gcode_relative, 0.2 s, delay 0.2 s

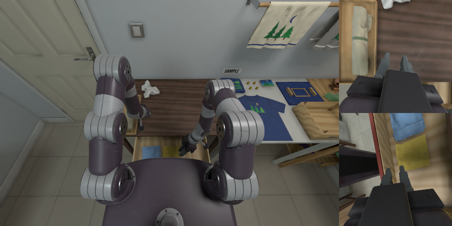R 251 -71 812, -30 47 -83, 94 0 -34, 22. L 481 153 900, 52 -5 -85, -13 -99 -2, 32. Base. Head 0 57. Camera 12 0 1631, 54 0 -84, 0 -100 0

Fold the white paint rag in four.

T2 G91 G1 X41.5 Y1.9 Z-0.2 A-0.5 B-0.1 C1.0 S31.6
